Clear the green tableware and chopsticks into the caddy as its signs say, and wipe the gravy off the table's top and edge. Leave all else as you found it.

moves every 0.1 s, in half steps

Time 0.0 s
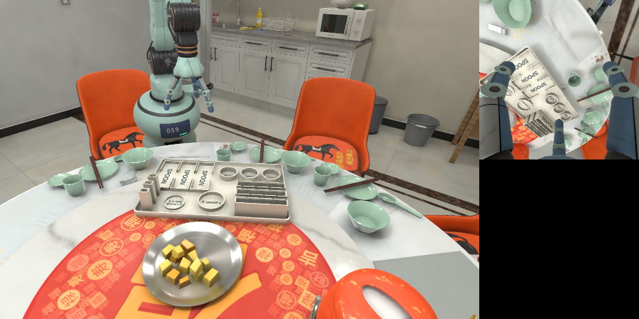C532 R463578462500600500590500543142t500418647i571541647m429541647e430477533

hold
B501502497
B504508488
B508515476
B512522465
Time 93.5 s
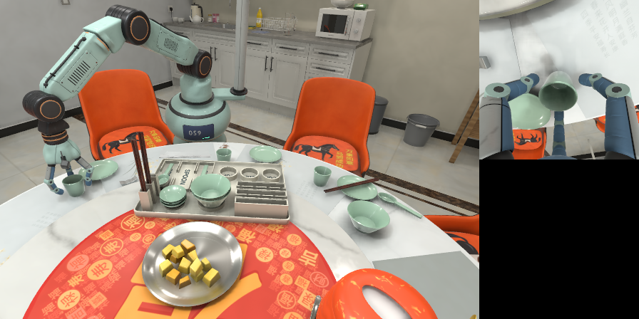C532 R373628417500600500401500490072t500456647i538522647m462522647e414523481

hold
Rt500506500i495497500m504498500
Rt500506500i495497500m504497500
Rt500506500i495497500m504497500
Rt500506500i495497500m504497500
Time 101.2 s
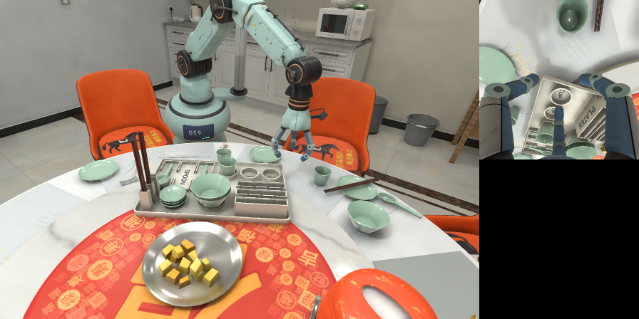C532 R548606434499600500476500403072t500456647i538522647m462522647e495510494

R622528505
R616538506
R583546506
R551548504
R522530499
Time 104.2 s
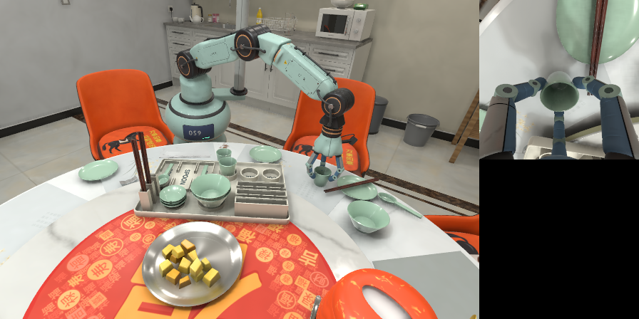C532 R574628436500600500476500403048t500469647i528516647m472516646e513535490

R500476500m513492495
R494452501500498500500
R469432498500482500500
R439424493500468500500
R410432489500464500500
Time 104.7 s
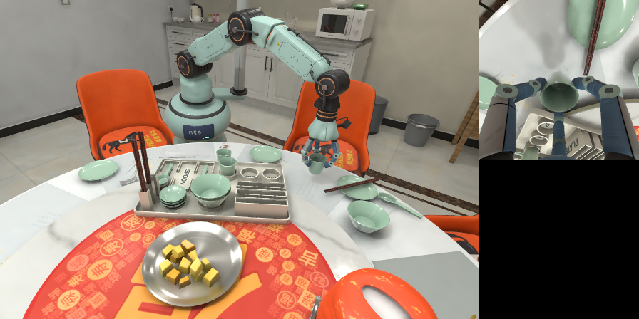C532 R567615435500600499488499401048t500469647i527516646m471516646e507524492

R396450488502466502500
R390460487502472502500
R387466485500474502500
R384470488500474502500i487491495m514493495
R384476488500472502500
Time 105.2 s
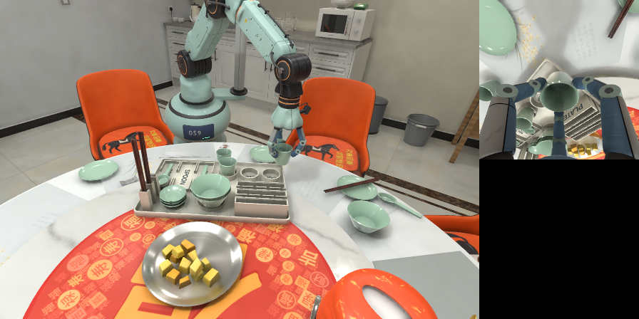C532 R534603431500600500519500402048t500469647i528516646m472516646e488505494

R381486486500468502500
R392500487500466502500
R420520492500468502500
R451532496500474502500
R479524496500486500500
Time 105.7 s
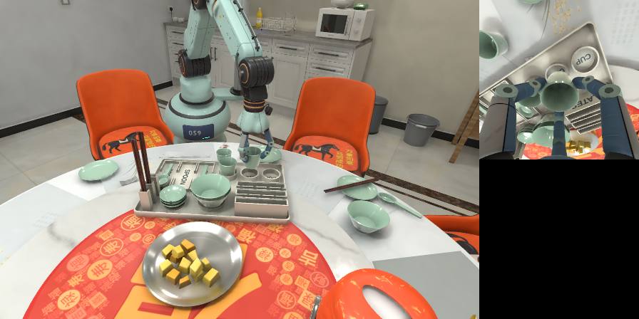C532 R512607428500600500545500411048t500469647i528516646m472516646e477499495

R494510499500496500500
hold
hold
R504516503
R505534505
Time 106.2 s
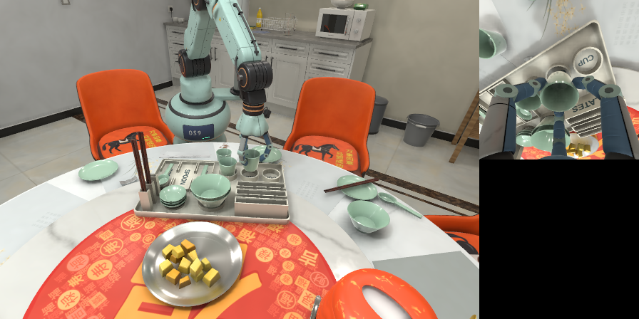C532 R512608428500600500545500411048t500469647i528516646m472516646e477500494

R503540506
R500534504
R500518500
hold
hold
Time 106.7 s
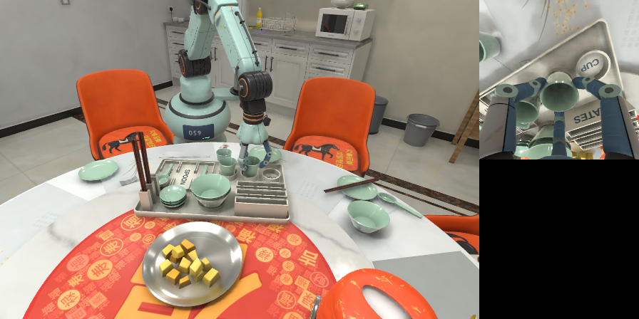C532 R512615429500600500545500411048t500469647i528516646m472516646e478502492

hold
hold
Rt500509497i489493496m510493496
Rt500503499i496497499m504497499
R500498500t500499500i501500500m499501500
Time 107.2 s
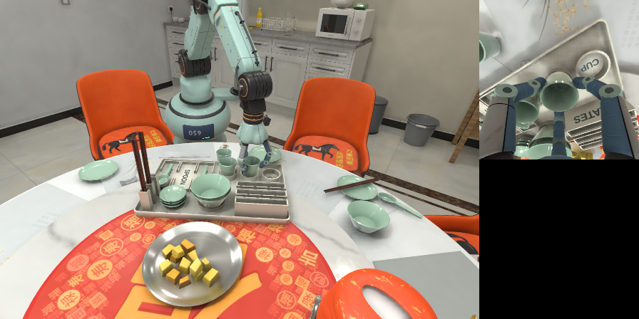C532 R512615429500600500545500411049t500468647i528516646m471516646e478502492

Rt500497500i502501500m498502500
Rt500496500i504502500m496503500
Rt500488500i510506500m490506500
Rt500490500i508505500m492505500
Rt500494500m495503500
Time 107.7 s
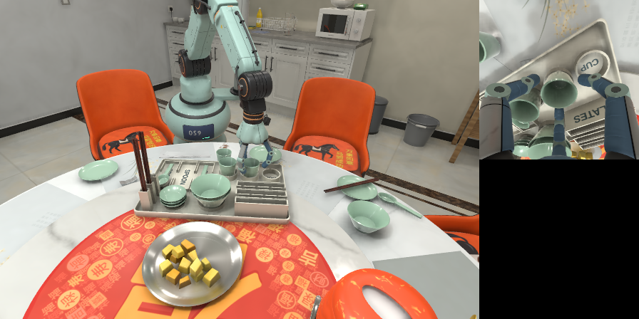C532 R512615429500600500545500411069t500457647i537521647m463522647e478502492

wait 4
R500498500
hold
R500498500
R500498500
R500494500
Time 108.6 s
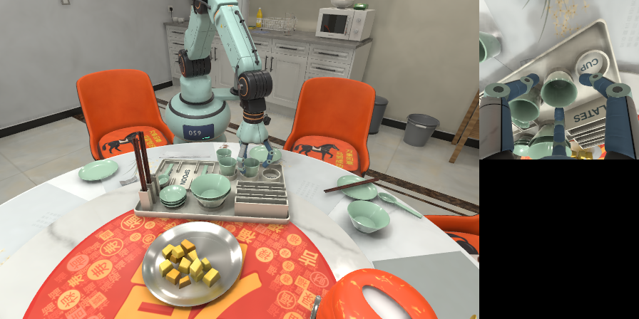C532 R512615429500600500545500411072t500456647i538522647m462522647e478502492

R500478500
R498458502500502500500
R492450513500512500500
R481454528500524500500
R462474555500534500500
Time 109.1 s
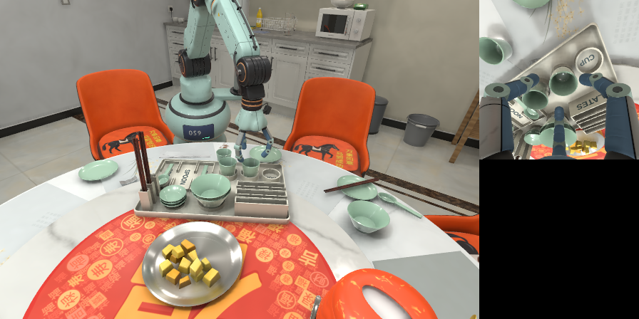C532 R510605432500600499537499407072t500456647i538522647m462522647e475496498

R445498579502538500500
R437512592502540500500
R437520592500540500500
R440532588500546500500
R447544579502550502500
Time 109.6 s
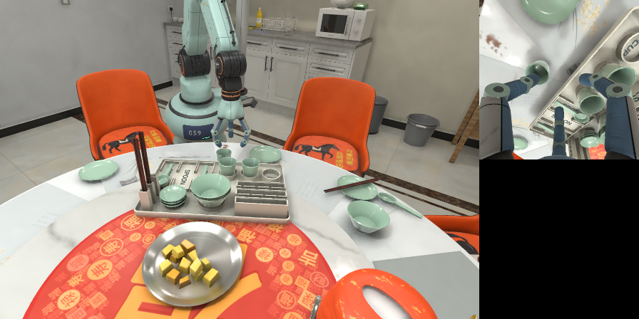C532 R494608455501600499498499400072t500456647i538522647m462522647e466485511

R462552555502542502500
R481548526502528500500
R493532511502514500500
hold
hold
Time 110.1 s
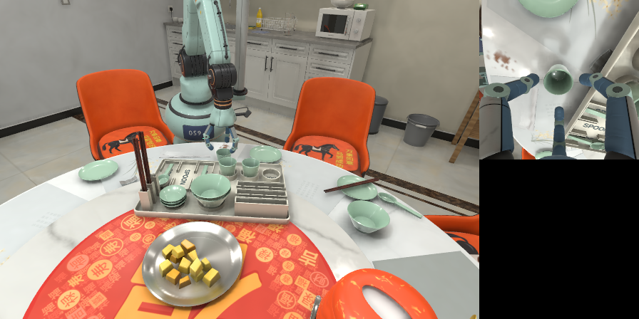C532 R488618463500600500475500403072t500456647i538522647m462522647e466486510

hold
R500522500
R500542500
R502548500
R502542502
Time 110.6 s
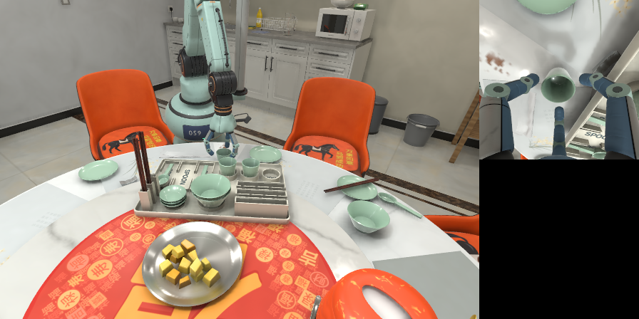C532 R489625463500600500476500403072t500456647i538522647m462522647e468489505

R500524502
hold
hold
R500500500t500505500i496498500m504497500
hold
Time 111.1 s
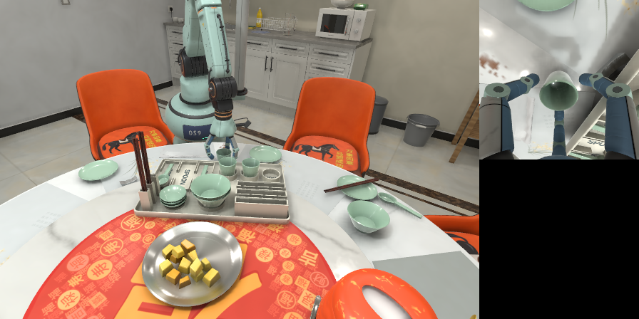C532 R489628463500600500476500403071t500457647i538522647m462522647e469491502

Rt500505500i496497500m504497500
Rt500505500i496497500m504498500
Rt500505500i496497500m505498500
Rt500506500i495498500m505498500
Rt500506500i495498500m505497500
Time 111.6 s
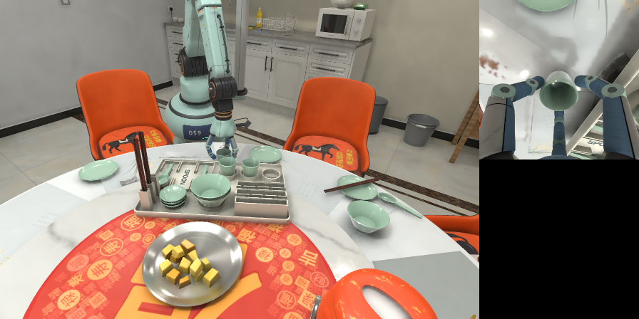C532 R489628463500600500476500403055t500466647i531518647m469518647e469491502

Rt500506500i495498500m504497500
Rt500501500i499499500m500499500
Rt500504498i495496498m506496498
Rt500509497i489493496m511493496
Rt500512496i486491495m515491495
R500496500i486492495m514492495
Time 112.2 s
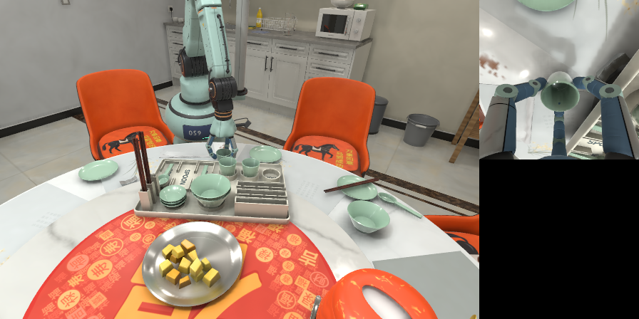C532 R489628463500600500476500403048t500469647i528516646m472516646e469491502

R500478500
R504456498500498500500
R522436495500484500500
R545426490500468500500
R572440481500460500500
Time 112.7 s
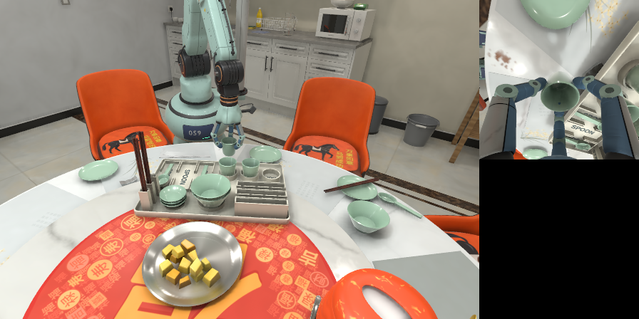C532 R496614462500600500492500400048t500469646i528516646m472516646e467485511

R593462473500460500500
R602476461500456500500
R598480448500450500500
R584480429500450500500
R566482413500452498500
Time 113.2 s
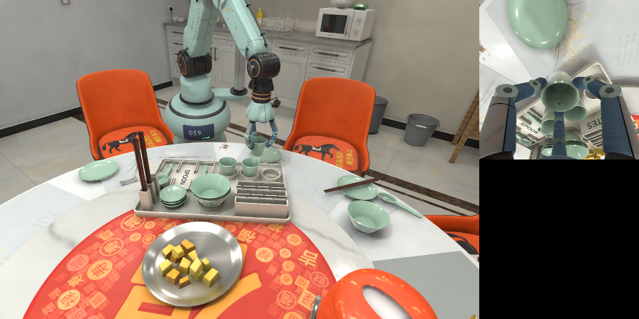C532 R521607448499600500535500406048t500469646i528516646m472516646e478491505

R550486401500458498500
R539490403500466498500
R527502422498474498500
R518514445498478500500
R509512473498488500500
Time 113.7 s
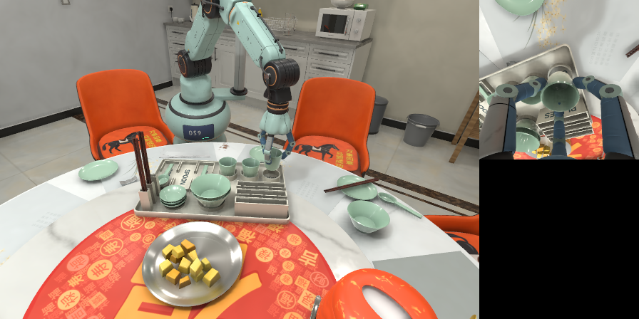C532 R529607427500600501559501420048t500469646i528516646m472516646e485505492

hold
hold
hold
R498514502
R498526504
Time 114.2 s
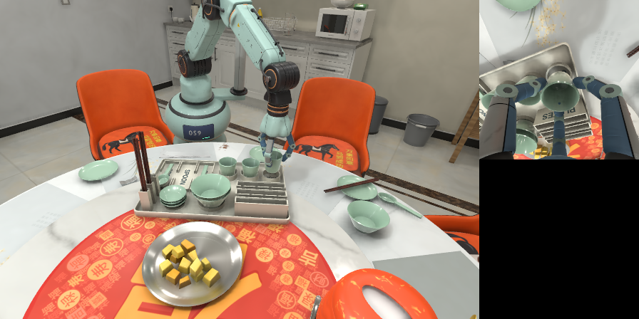C532 R529609427500600500560500420048t500469646i528516646m472516646e486506491

R500528504
R500524502
R500524502
R498522500
R500512500
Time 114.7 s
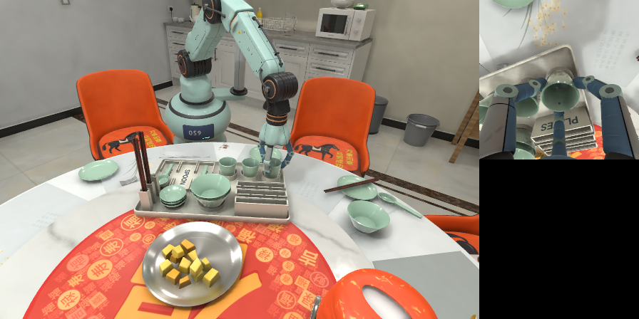C532 R529615428500600500560500420048t500469646i528516646m472516646e487508490

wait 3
Rt500506498i493496498m507496498
Rt500501500i499500500m501500500
Rt500498500i502501500m498501500
Rt500496500i503502500m497502500
Rt500489500i509505500m491505500
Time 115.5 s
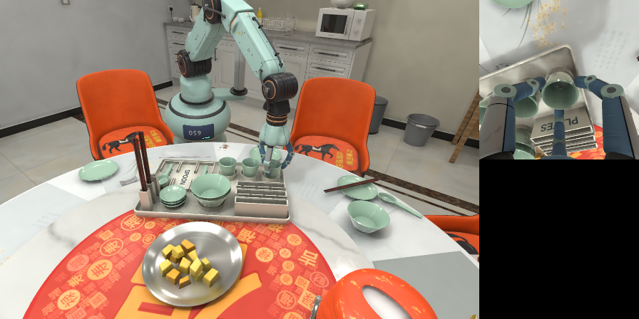C532 R529616428500600500560500420055t500465647i531518647m469518647e487509490

Rt500478500i519511500m481510500
Rt500470500i526515500m474515500
Rt500466500i531518500m469518500
Rt500474500i524514499m476514499
Rt500487500
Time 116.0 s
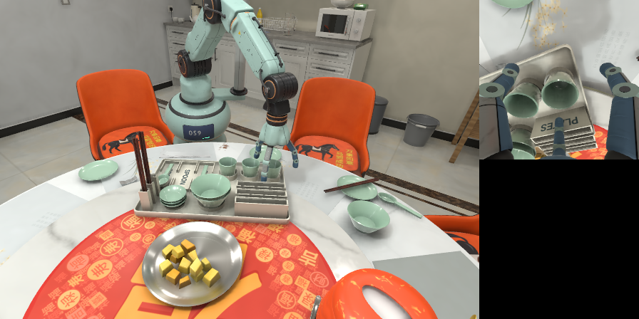C532 R529616428500600500560500420137t500424647i567539647m434538648e487509490

Rt500493499
Rt500496499
Rt500498499
hold
R500498500t500501500
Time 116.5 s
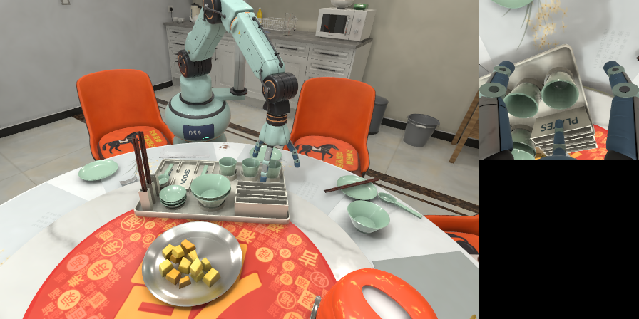C532 R529616428500600500560500420142t500418646i571541646m429541646e487509490

hold
R500498500
R500498500
R500498500
R500498500
R500486500
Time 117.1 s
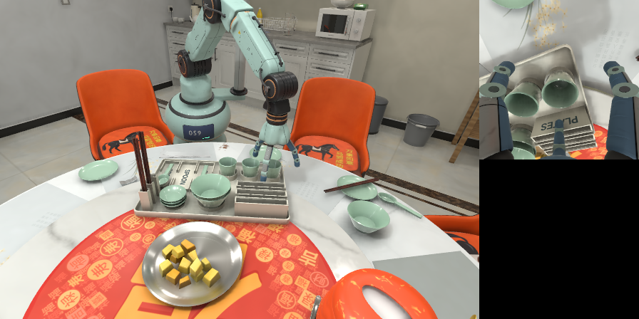C532 R529615428500600500560500420142t500418646i571541646m429541646e487508490

R500468500
R492448501500504500500
R480430502500514500500
R450434506500526500500
R413462511500532500500
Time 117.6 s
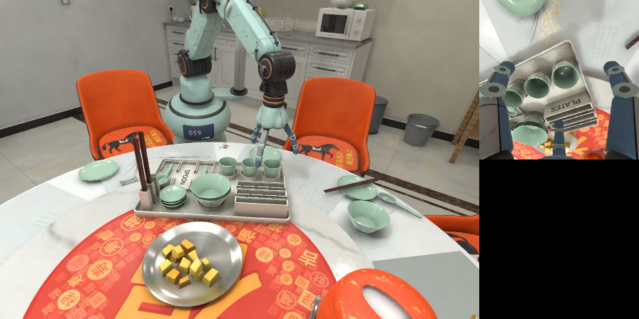C532 R524601428500600499551499414142t500418646i571541646m429541646e481500495

R389486513502532500500
R383502516502530500500
R383510516500528502500
R379514517500530502500
R379514517500532502500
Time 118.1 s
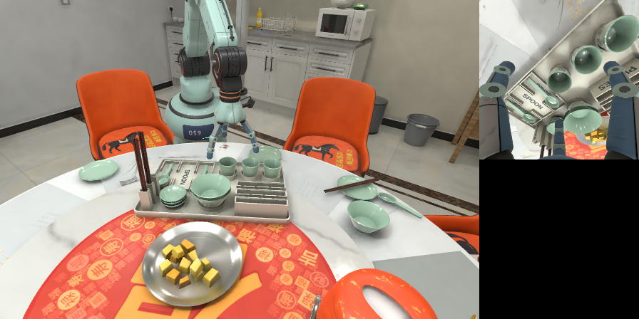C532 R492601432501600500524500403142t500418646i571541646m429541646e467491501

R381514516500536502500
R383516516500538500500
R383516514500538500500
R383514514500538502500
R383516516502540502500
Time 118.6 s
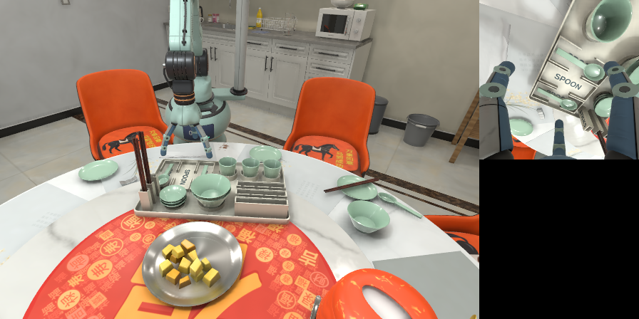C532 R459605436501600499489500401142t500418646i571541646m429541646e456488504

R381516516500540502500
R383516514500538502500
R383516516500538502500
R381516514500538502500
R381516514500536502500
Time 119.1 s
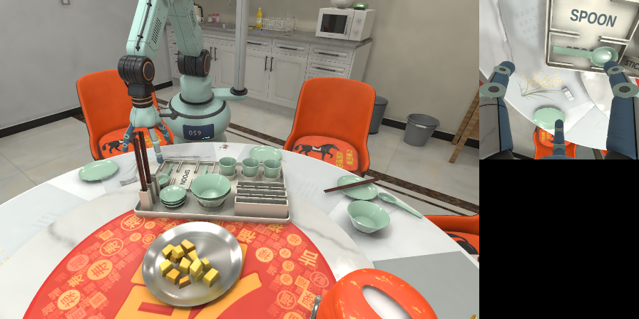C532 R427610440501600500453500412142t500418646i571541646m429541646e445489503

R383516516500534502500
R383516516500530502500
R381516514500526502500
R381520514500522502500
R385522514500524502500
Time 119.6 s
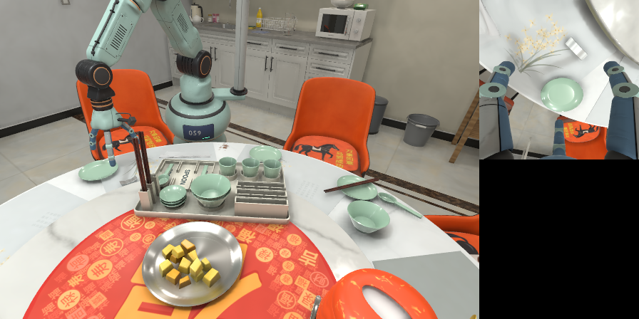C532 R394614444501600500431500427142t500418646i571541646m429541646e430495499

R399526512500526502500
R427528509500524502500
R456522505500518502500
R482510504500510500500
hold
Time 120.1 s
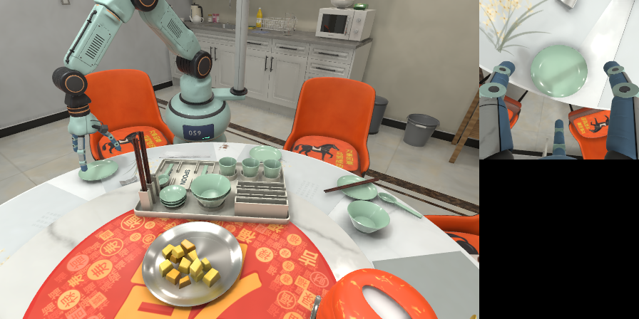C532 R377620446501600500419501442142t500418646i571541646m429541646e420501496

R502500500
hold
hold
R502524498
R503546496
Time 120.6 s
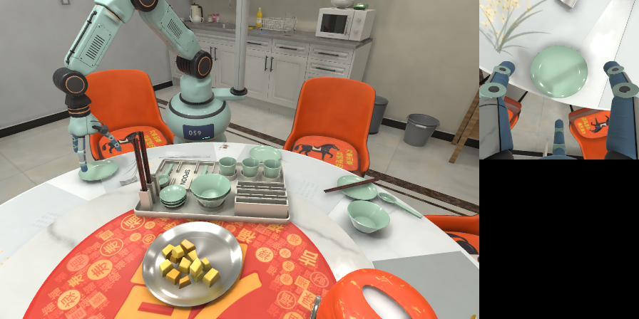C532 R377622446501600500419501442142t500418646i571541646m429541646e420502495

R503554496
R504552498
R502546500
R502536500
R500522500
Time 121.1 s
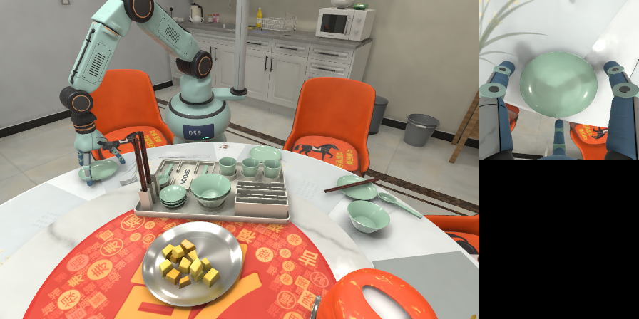C532 R378635445501600500419501442142t500418646i571541646m429541646e416509490

hold
R500500500
hold
Rt500505500i495497500m505497500
hold
Rt500505500i496497500
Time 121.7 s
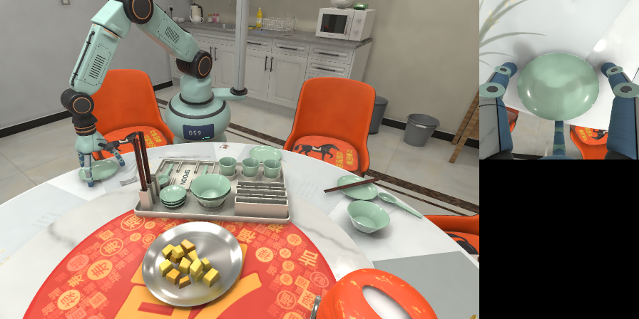C532 R378636445500600500419500442141t500421647i568540647m432539647e416509490

Rt500504500i496498500m504498500
Ri496498500m504497500
Rt500503500i496498500m504497500
Rt500503500i496498500m504498500
Rt500503500i496498500m504498500
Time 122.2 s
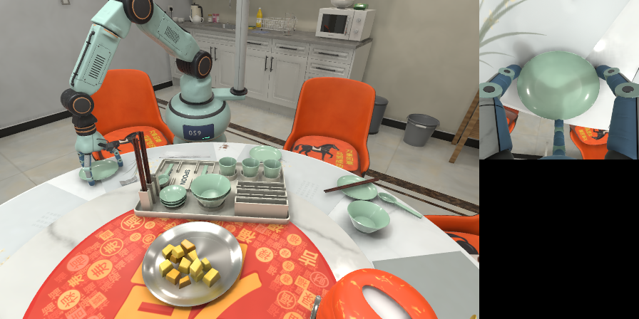C532 R378636445501600500419500442125t500428647i560535647m439535647e416509490

Rt500503500i496498500m504498500
Rt500500501i498499501
Rt500506502i491494502m510494502
Rt500513502i483490502m517490502
R500496500498500502500t500515501i481489501m519489502
R500478500496500502500t500516501i480489501m520488501
R504454500495502505500i480489501m521488501
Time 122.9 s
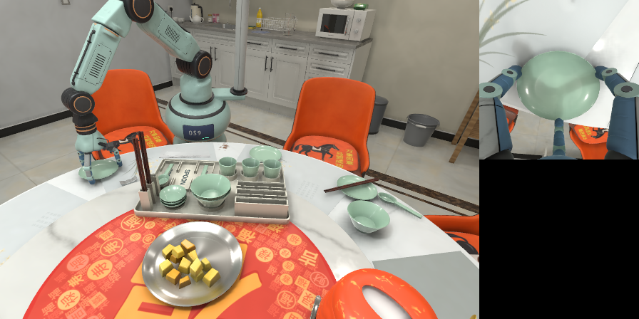C532 R378634445500600499419499442120t500430647i558533647m441534647e417508491

R518422498483506512500
R540400495472508518500
R569406490470506516500
R595428482471500514500
R610446477473496509500
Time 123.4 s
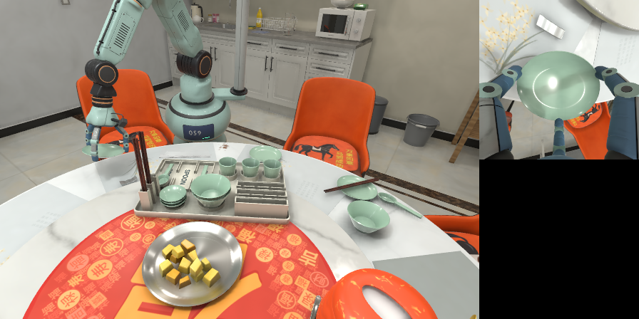C532 R392612442486596476418476448120t500430647i558533647m441534647e434489506

R616460476475492507500
R618470474474490505500
R618476474474490503500
R619478471474490501500
R623476467472490499500
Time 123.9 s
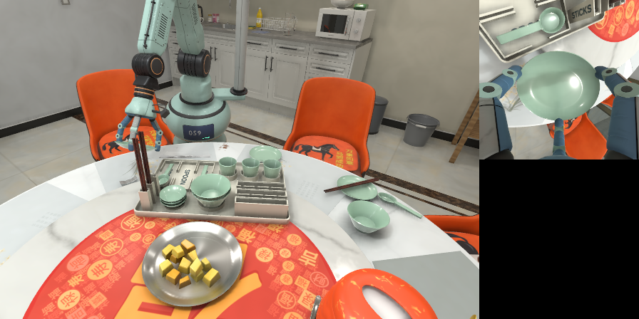C532 R423604435485587452424459450120t500430647i558533647m441534647e449481516

R622476463469490498500
R624476459469490498500
R619478453469492496500
R615478450467492496500
R614478444465492494500
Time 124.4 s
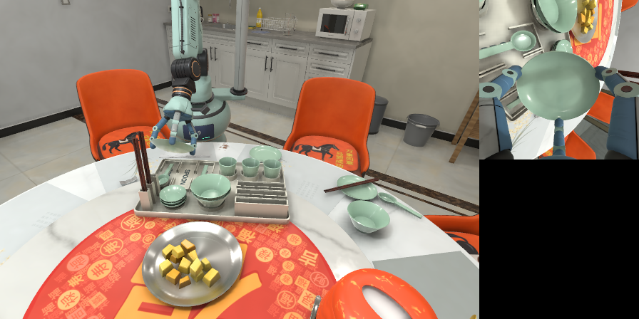C532 R456597423491569429426447458120t500430647i558533647m441534647e457481516

R610480440467494492500
R607482437467496490500
R607482433465498490500
R604482429465500490500
R602482427467500490500
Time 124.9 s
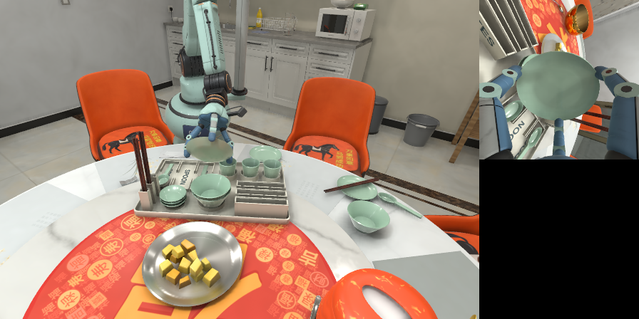C532 R485591406496544410422442475120t500430647i558533647m441534647e468489504

R604484425468500488500
R602492425468500488500
R602504427466502486500
R598516430464506486500
R570530449471506489500
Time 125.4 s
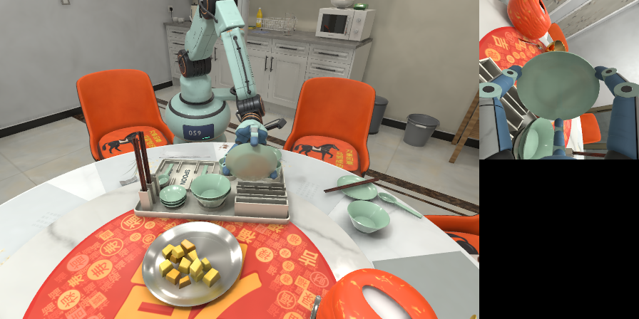C532 R513589387497516401415448494120t500430647i558533647m441534647e485508489

R537538471481506492500
R515526488
hold
R498502500498500500500
hold
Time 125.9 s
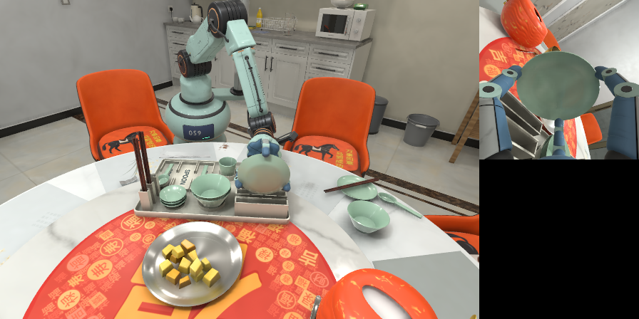C532 R518594383494507400413450501120t500430647i558533647m441534647e491518485

R500502498
R500502498
R500512500
R502524502
R504530502
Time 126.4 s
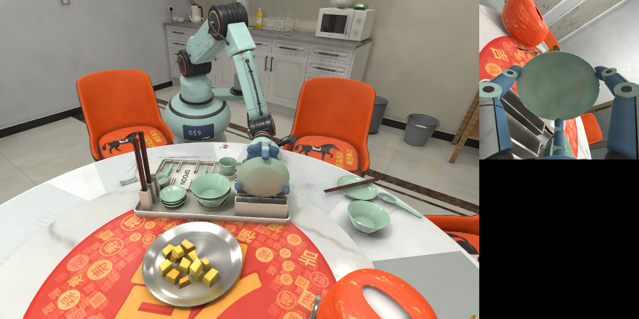C532 R518596383494507400413450502120t500430647i558533647m441534647e492520483

R502526502
R500524504
R500520504
R500512502
hold
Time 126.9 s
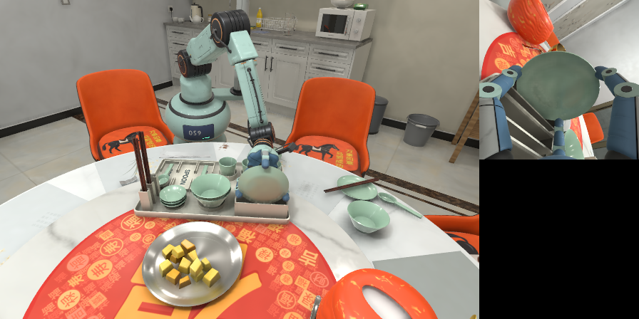C532 R518603384494507400413450502120t500430647i558533647m441534647e493524482

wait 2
Rt500508501i490495501m510494501
R500498500t500501500i500500501m500500501
R500496500t500498500i502501500m498501500
Rt500496500i503502500m497502500
R500498500t500491500i509505500m492505500
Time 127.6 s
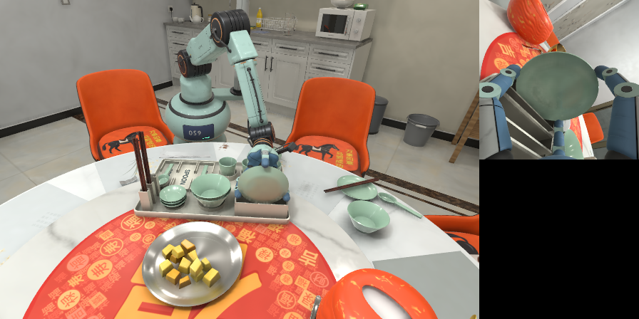C532 R518602384494507400413450502125t500427647i559534647m438535646e493524482

R500498500t500489500i511507500m489507500
Rm492506500
R500498502t500498500m498502500
R500496500t500502500
Rm502499500
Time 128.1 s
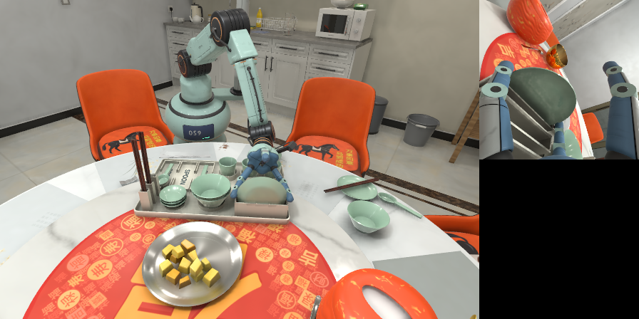C532 R518602384494507400413450502142t500417647i571541647m428542646e493523482

R500498500m501499500
R500498504i500500499
R502492520
R502484534
R502472530
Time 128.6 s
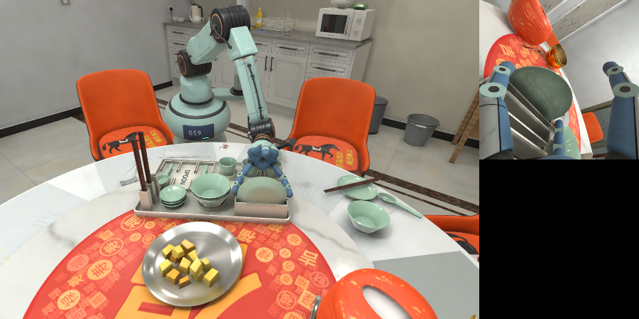C532 R518600388494507400413450501142t500418646i570541646m429541646e493521484

R502466516
R500476504
hold
R500500500
hold
